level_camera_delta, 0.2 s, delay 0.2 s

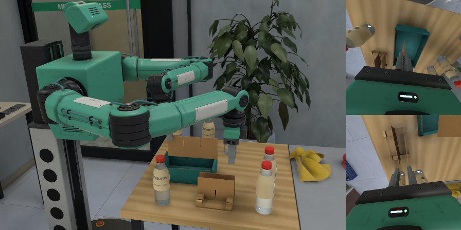R 175 549 1032, -1 100 -1, 24 2 97, 22. L -31 539 1197, 15 99 -4, 23 0 97, 2. Base. Camera 1493, -1 35 94, 100 4 0

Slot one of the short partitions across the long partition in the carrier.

R491530520500500500500 L488508535500499500498 B500500500
